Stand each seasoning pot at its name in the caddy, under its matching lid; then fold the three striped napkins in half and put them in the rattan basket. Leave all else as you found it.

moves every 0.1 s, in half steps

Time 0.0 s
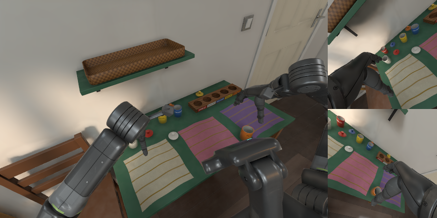C541 R570605357500600500460500592096t515488623i521606624m504606625r487607622l472604602e645600340 L466606331500600500540500408096t515512623i521394624m504394625r487393622l472396602e427596259

R501498498 L501498498
hold
Ri501500500r500489501l500498501
Ri502500500m501500500r500458494l502476507
Rm502500500r502437467l506446496
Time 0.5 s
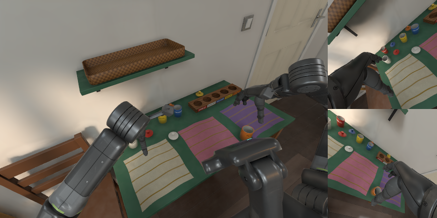C541 R570605357500600500460501592096t515488623i523605624m505606625r487574619l473587608e645600340 L466606331500600500540500408096t515512623i521394624m504394625r487393622l472396602e427596259

Rm502500500r503452448l507440467
Ri501500500l504464455
Rl501491467
Rl500501488
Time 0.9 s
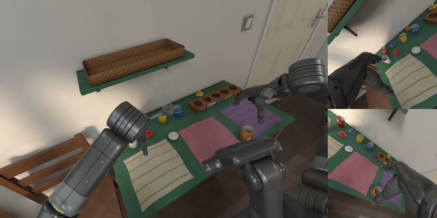C541 R570605357500600500460500592096t515488623i524605624m506606625r490540571l478538564e645600340 L466606331500600500540500408096t515512623i521394624m504394625r487393622l472396602e427596259

Rr500501495l501501495
R504502499500498500500l501501496
R510506503500496500500i500499500r500500497
R518516509500494500500t500502501m500498500l500500499
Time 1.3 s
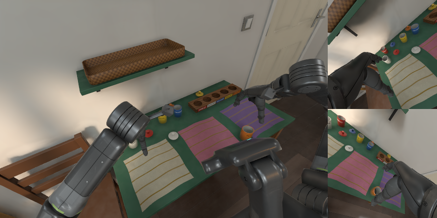C541 R571606357500600499459501591096t515488623i524605624m506606625r490540566l479539560e646601340 L466606331500600500540500408096t515512623i521394624m504394625r487393622l472396602e427596259

R527524516502490501500t500501500i500498501m500499500
R536532521502488501500t500501500i500498501
R543538525500486500500t500503501m500499500
R547544526500484500500t500505501
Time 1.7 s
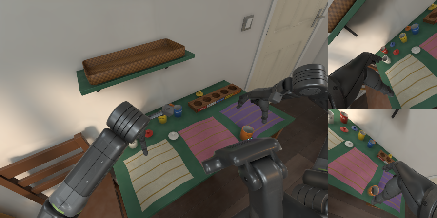C541 R578614362500600500451500587096t515491624i524603625m506605625r490540566l479539560e653610338 L466606331500600500540500408096t515512623i521394624m504394625r487393622l472396602e427596259

R546544528500482500500t500509502i500497500m500497500r500500499l500500499
R542546527500482500500t500502500i500498500r499500500l500501500
R539550524500482500500t500502500r500501500l501500500
R532556518502482501500t500508501i500497501m500496500r500501499l500500499
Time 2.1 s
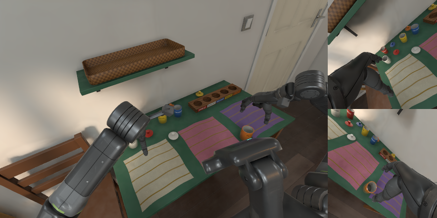C541 R587624367500600500440500580090t515496625i524600625m506602625r490540566l479539559e662621333 L466606331500600500540500408096t515512623i521394624m504394625r487393622l472396602e427596259

R524560511502484501500t499500500i500499500m500499500r500500501l500500501
R513556506500486500500t500503500i500497500m500498500r500499500l500499500
R504550501500488500500t500497499i500500499m500497500r500500501l500500501
R499536498500490500500t500501500m500498500
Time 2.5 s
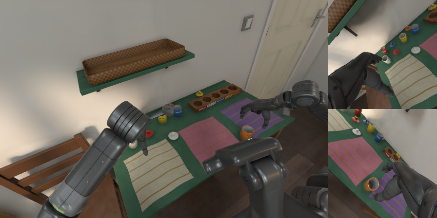C541 R589635369500600500433500574084t515499625i523597625m506598625r490540566l479539560e667628327 L466606331500600500540500408096t515512623i521394624m504394625r487393622l472396602e427596259

R499526498t500506500i500497500m500495500r500500498l500501498
R501514498500496500500t500498500i500499500m500499500r500500499l501500500
Rr500500501
Rr500500501l500500501
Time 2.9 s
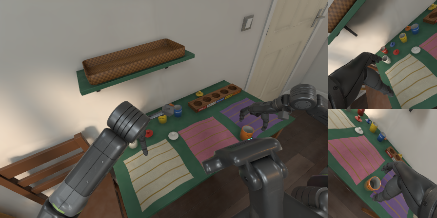C541 R589638369500600500431500572085t515497625i523597625m506597625r490540566l479539560e668630325 L466606331500600500540500408096t515512623i521394624m504394625r487393622l472396602e427596259

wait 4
R499496498
R497494495
hold
hold
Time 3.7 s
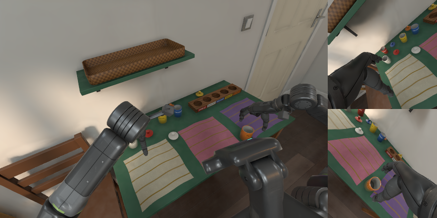C541 R589638369500600500431500572085t515497625i524597625m506597625r490540566l478539560e668629325 L466606331500600500540500408096t515512623i521394624m504394625r487393622l472396602e427596259

hold
R501504498t500499500
R500510500t500504500i500497500m500497500r500500499l501500499
R500518500t500501500i500499500m500499500r499500500l501500500
R501524498t500502500i500498500m500498500r499500500
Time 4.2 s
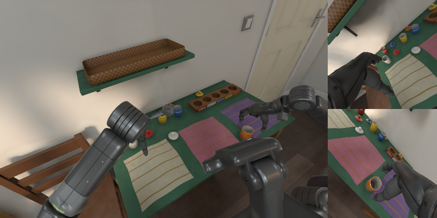C541 R589640369500600500431500572081t515499625i523595625m506595625r490540566l479539559e669630325 L466606331500600500540500408096t515512623i521394624m504394625r487393622l472396602e427596259

R501532498t500507501i500495501m500495500r500500498l500500499
R500538500t500500499i500499500m501500500r501500500l500500501
R498538499t500502500i500498500m500498500l500499500
R498538499t500498499i500501499m501500500r500500501l500500501
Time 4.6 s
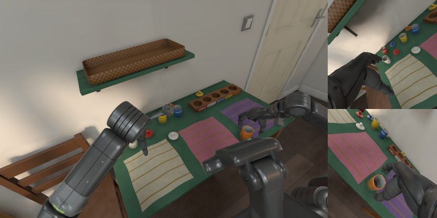C541 R589647369500600500431500572077t515501625i523592626m506593625r490540565l479539560e671632322 L466606331500600500540500408096t515512623i521394624m504394625r487393622l472396602e427596259

R498532499502502501500t500502500i500499500m500498500
R500526500t500499500i500501500m500499500
R501518498t499500500m499500500
R501512498t500499500
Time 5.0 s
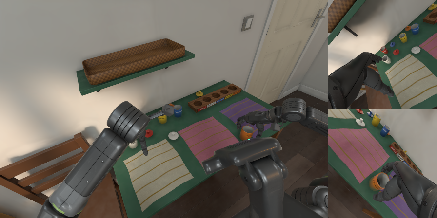C541 R589653369500600500431499573076t515501625i523592625m506592625r490540566l478539560e672634319 L466606331500600500540500408096t515512623i521394624m504394625r487393622l472396602e427596259

Rt500501500
hold
hold
Rt500502500i500497500m501497500
Rt500504500i500495500m501495500
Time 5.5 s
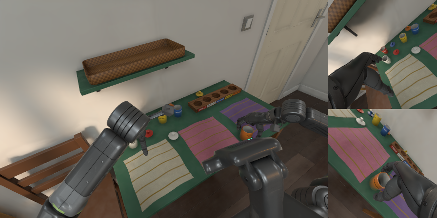C541 R589654369500600500431500573075t515502625i523592625m506592625r490540566l478539560e672634319 L466606331500600500540500408096t515512623i521394624m504394625r487393622l472396602e427596259

Ri500495500m500495500
Rt500504500i500495500m500495500
Rt500504500i500495500m500495500
Rt500504500i500495500m500495500
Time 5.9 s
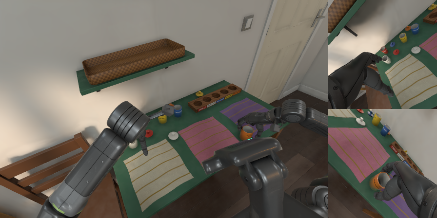C541 R589654369500600500431499573064t515506625i523586625m506586625r490540566l478539560e672634319 L466606331500600500540500408096t515512623i521394624m504394625r487393622l472396602e427596259

Rt500504500i500495500m500495500
Rt500504500i500495500m500501500
Rt500504500i500495500m500502500
Rt500504500i501500500m500502500
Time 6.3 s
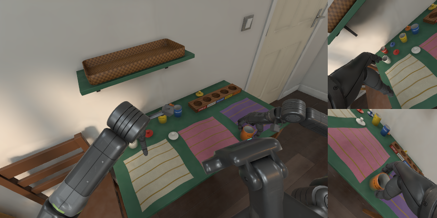C541 R589654369500600501431499573055t515512625i524580625m506584625r490540566l478539560e672634319 L466606331500600500540500408096t515512623i521394624m504394625r487393622l472396602e427596259

Rt500504500i500501500
Rt500504500
Rt500504500
Rt500504500
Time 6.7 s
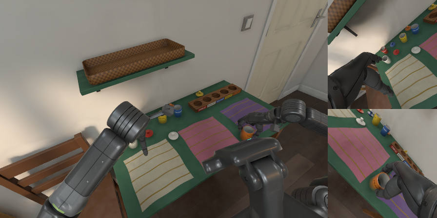C541 R589654369500600500431499573052t515516625i524581625m506584625r490540566l478539560e672634319 L466606331500600500540500408096t515512623i521394624m504394625r487393622l472396602e427596259

Rt500499500
Rt500505499i500496500m500496500l501500499
Rt501512498i499493499m500493499r500500497l501500497
Rt501517497i499491499m500492498
Rr500500497l501500497
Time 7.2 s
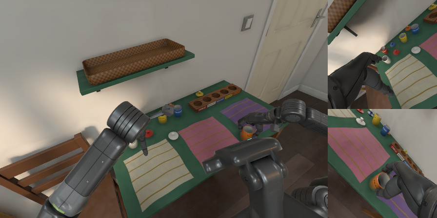C541 R589654369500600500431500573048t515518624i524580625m506581625r490540563l479539557e672634319 L466606331500600500540500408096t515512623i521394624m504394625r487393622l472396602e427596259

Rt501517497i499490499m500492499r500500497l501500497
hold
Rr500500497l500500498
Rr500501497l500500498
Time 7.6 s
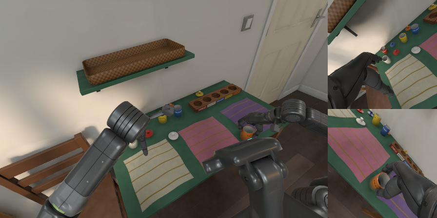C541 R589654369500600500431499573047t515518624i523579625m506581625r490540560l479539554e672634319 L466606331500600500540500408096t515512623i521394624m504394625r487393622l472396602e427596259

hold
R499492498r500501498l500501498 L498500493
R499482498 L493502488
R499466498 L485504479
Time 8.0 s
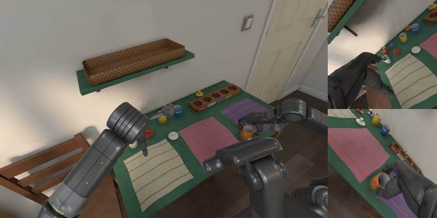C541 R589653369500600500431499573047t515518624i523579625m506581625r490541557l479540552e672634320 L466606331500600500540500408096t515512623i521394624m504394625r487393622l472396602e427596258

R499450498r499501499l500501499 L479506471
R503438503498500499500 L474510461
R511430513 L468514453
R523436528498504499500r500502499l500501499 L464514450
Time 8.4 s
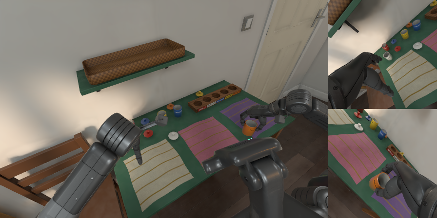C541 R590642371500600500432500573047t515518624i523579625m506581625r490542557l478541551e669631324 L461609324500600500540500408096t515512623i521394624m504394625r487393622l472396602e423600252

R536456540500508500500 L464514450
R548476551501510498500 L465514448
R550490556501510498500 L465516448
R550494556500512500500 L465516448
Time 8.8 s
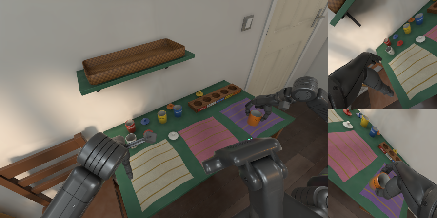C541 R598637380500600499436501577047t515518624i523579625m506581625r490543556l478542550e668630325 L453612314500600500540500408096t515512623i521394624m504394625r487393622l472396602e419607242

R549496556502512501500e500498500 L464514450
R550496556502512501500e499496502 L464514450
R550496556501510498500e496494505 L465514448
R550496556501510498500e493496510 L466516451
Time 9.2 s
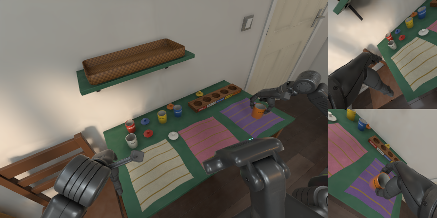C541 R607636390500600499442500581047t515518624i523579625m506581625r490543556l478542550e668630326 L447615305500600500540500408096t515512623i521394624m504394625r487393622l472396602e417613231

R550496558502510499500e492496512 L464514450
R550496556502512501500e492494512 L464516450500500500500e500544458
R550494556500512500500e490490514 L465514448
R550492556502512501500 L465516448
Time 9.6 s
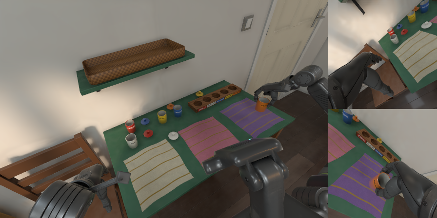C541 R619636404500600499449501586047t515518624i523579625m506581625r490543556l478542550e667629328 L439619294500600500540500408096t515512623i521394624m504394625r487393622l472396602e417622221

R549494556502510499500 L467512449
R551498554501510498500 L467516449
R549496554501510498500 L466514451
R544496550500510500500 L467514455
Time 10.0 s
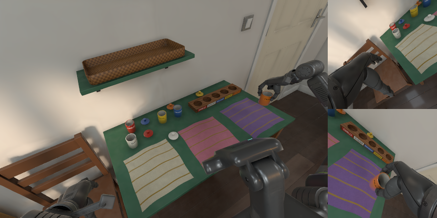C541 R628636414500600499454501589047t515518624i523579625m506581625r490543556l478542550e663627332 L433622286500600500540500408096t515512623i521394624m504394625r487393622l472396602e419629212

R538496542502510501500 L474510461
R529496531 L482508470
R521496521502506499500 L485504479
R511494512 L491502487
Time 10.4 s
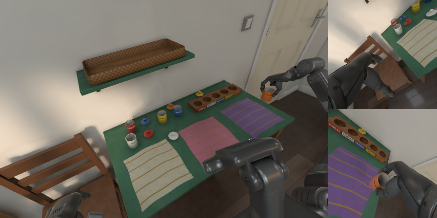C541 R635636423500600499459501591047t515518624i523579625m506581625r490543556l478542550e660625336 L428624279500600500540500408096t515512623i521394624m504394625r487393622l472396602e421633206

hold
hold
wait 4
L499498496
hold
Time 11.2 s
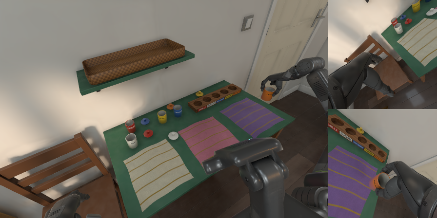C541 R636636423500600500460500592047t515518624i523579625m506581625r490543556l478542550e660625336 L428624278500600500540500408096t515512623i521394624m504394625r487393622l472396602e421634205

hold
hold
B504500501
B514500505
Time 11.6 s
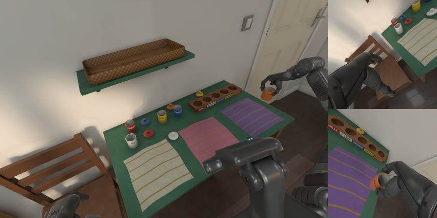C541 R636635423500600500460500592047t515518624i523579625m506581625r490543556l478542550e660625337 L428624278500600500540500408096t515512623i521394624m504394625r487393622l472396602e421634206

B528500510
B541501515
B550501517
B553501518
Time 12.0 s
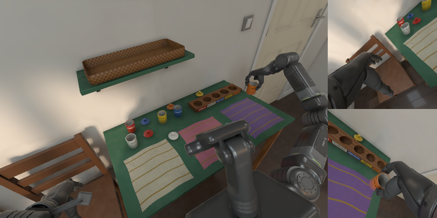C541 R618636444500600500456500590047t515518624i523579625m506581625r490543556l478542550e649625355 L417624289500600500544500410096t515512623i521394624m504394625r487393622l472396602e415634215

B550501518
B543501516
B532500511
B517500505
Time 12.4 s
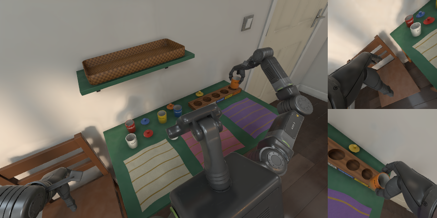C541 R603636462500600499452501588047t515518624i523579625m506581625r490543556l478542550e636625375 L408625299500600500548500412096t515512623i521394624m504394625r487393622l472396602e408634225

hold
hold
hold
hold
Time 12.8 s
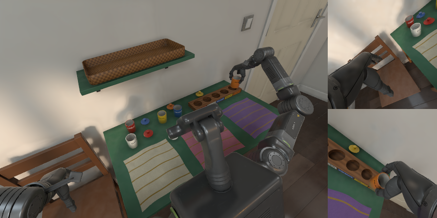C541 R603635461500600500452500588047t515518624i523579625m506581625r490543556l478542550e635625376 L409624298500600500548500412096t515512623i521394624m504394625r487393622l472396602e408634225

hold
L500498500
hold
R501496496
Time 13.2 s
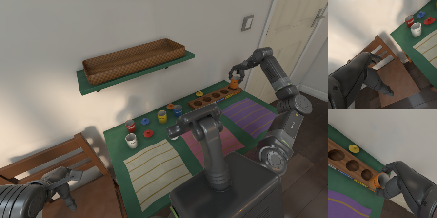C541 R603636461500600500452500588047t515518624i523579625m506581625r490543556l478542550e635625376 L408624298500600500548500412096t515512623i521394624m504394625r487393622l472396602e408634226

hold
hold
hold
R501498503
R503500508
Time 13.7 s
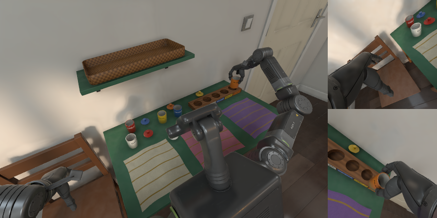C541 R603636461500600500452500588047t515518624i523579625m506581625r490543556l478542550e635625377 L408624298500600500548500412096t515512623i521394624m504394625r487393622l472396602e408634226

R506504517
R510508523
R512510530
R512512535
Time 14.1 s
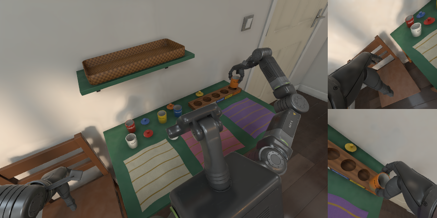C541 R604637465500600499452500588047t515518624i523579625m506581625r490543556l478542550e632624379 L408624298500600500548500412096t515512623i521394624m504394625r487393622l472396602e408634226

R512514535
R512518530
R509522521
R506522511
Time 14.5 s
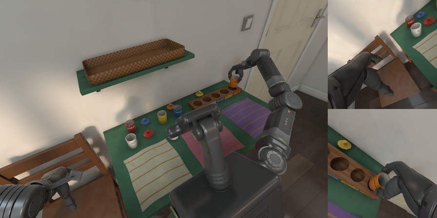C541 R607641472500600499452501588047t515518624i523579625m506581625r490543556l478542550e628624382 L408624298500600500548500412096t515512623i521394624m504394625r487393622l472396602e408634226

R503516503
R500510500
hold
hold
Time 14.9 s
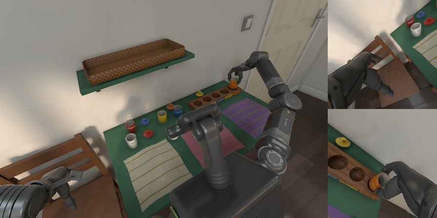C541 R607645474500600500452500588047t515518624i523579625m506581625r490543556l478542550e628625382 L408624298500600500548500412096t515512623i521394624m504394625r487393622l472396602e408634226

hold
R501500498
R499504497
R499508497
R499508497
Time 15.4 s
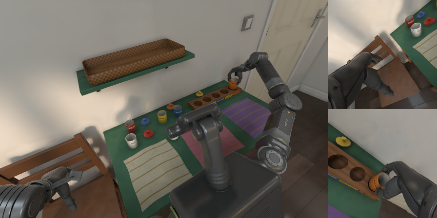C541 R607646474500600500452500588047t515518624i523579625m506581625r490543556l478542550e629626382 L408624298500600500548500412096t515512623i521394624m504394625r487393622l472396602e408634226

R501508498
R501506498
R501508498
R499508497
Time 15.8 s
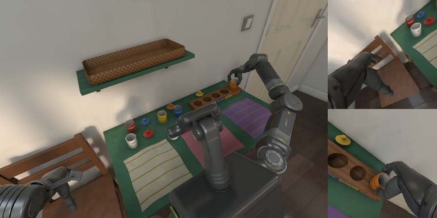C541 R607648474500600500452500588047t515518624i523579625m506581625r490543556l478542550e629627382 L408624298500600500548500412096t515512623i521394624m504394625r487393622l472396602e408634226

R499508497
R499508497
R501508498
R501508498
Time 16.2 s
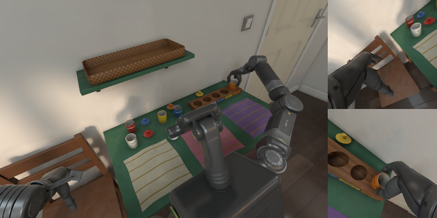C541 R607651474500600500452500588047t515518624i523579625m506581625r490543556l478542550e630628381 L408624298500600500548500412096t515512623i521394624m504394625r487393622l472396602e408634226

R501508498
R501508498
R501510498
R501496498
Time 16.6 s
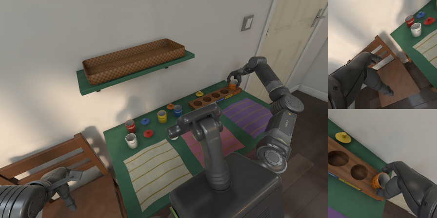C541 R607652474500600500452500588047t515518624i523579625m506581625r490543556l478542550e630628381 L408624298500600500548500412096t515512623i521394624m504394625r487393622l472396602e408633226

hold
hold
hold
hold
hold
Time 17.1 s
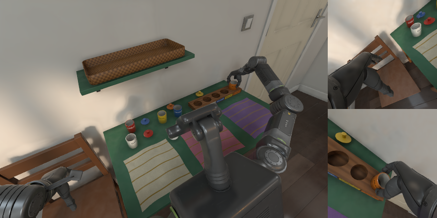C541 R607652474500600500452500588048t515517624i524580625m506581625r490543556l478542550e630628381 L408624298500600500548500412096t515512623i521394624m504394625r487393622l472396602e408634226

Rt500510498i500495499m499495499
Rt500502500i500499500m500499500
Rt500499500i500501500m500501500
Rt500499500i500502500m500502500
Rt500498500i500502500m500502500
Rt500498500i500502500m500502500
Rt500491500i500507500m500507500r500498502l500499502
Rt500487500i500510500m500510500r500499504l500499503
Ri500507500m500507500r500498507l501498506
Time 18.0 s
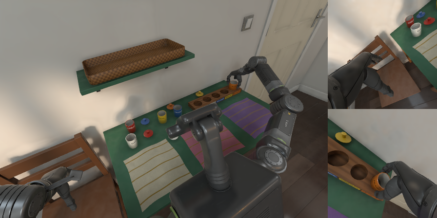C541 R607652474500600500452500588067t515508625i524589625m506590625r490542558l478541552e630628381 L408624298500600500548500412096t515512623i521394624m504394625r487393622l472396602e408634226

Rm500501500l501499503
Rm500499500r500500503
Rr500500502l500500502
Rr500500502
Rr500500502
Rr500500502l500500502
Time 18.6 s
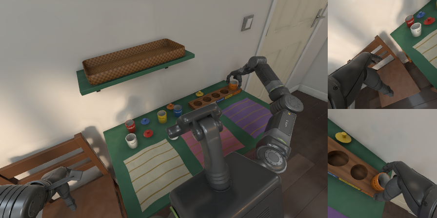C541 R607652474500600500452500588074t515502624i524591625m506592625r490541565l478540558e630628381 L408624298500600500548500412096t515512623i521394624m504394625r487393622l472396602e408634226

Rr500499501
hold
Rl501499501
R499488497
R499472497t500499500i500501500m500501500
R499450497
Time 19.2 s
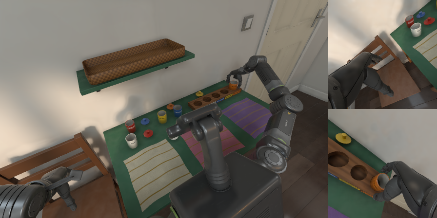C541 R607650474500600500452500588075t515502624i524592625m506592625r490540566l479539560e630628381 L408624298500600500548500412096t515512623i521394624m504394625r487393622l472396602e408634226

R498434495t500498500i500502500m500502500
R475432482502498501500
R450444464502494501500
R427466450500492500500
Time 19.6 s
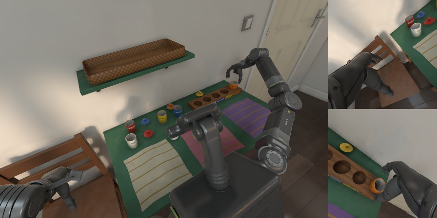C541 R602638470500600501451499587078t515500624i524593625m506593625r490540566l479539560e628624382 L408624298500600500548500412096t515512623i521394624m504394625r487393622l472396602e408634226

R419484443500492500500
R413496441500492500500e521504484
R412500438500492500500
R412500438497490501500
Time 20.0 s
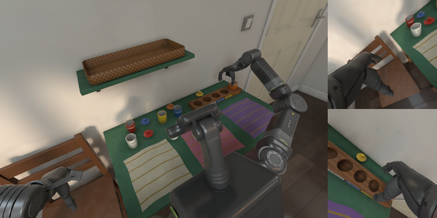C541 R585637459500600501446499584078t515500624i524593625m506593625r490540566l479539560e632625379 L408624298500600500548500412096t515512623i521394624m504394625r487393622l472396602e408634226

R412500438497490501500
R413498441499490502500
R415498442500492500500
R413500441500492500500
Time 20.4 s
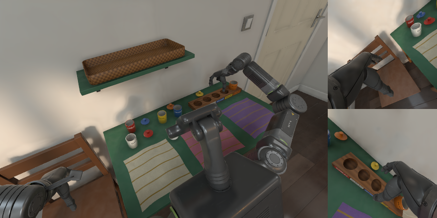C541 R568637447500600501441500581078t515500624i524593625m506593625r490540566l479539560e631626380 L408624298500600500548500412096t515512623i521394624m504394625r487393622l472396602e408634226

R413498441499490502500t500499500i500501500m500501500e482490514
R413498441499490502500e479488516
R413498441499490502500e474486518
R411502442498492499500
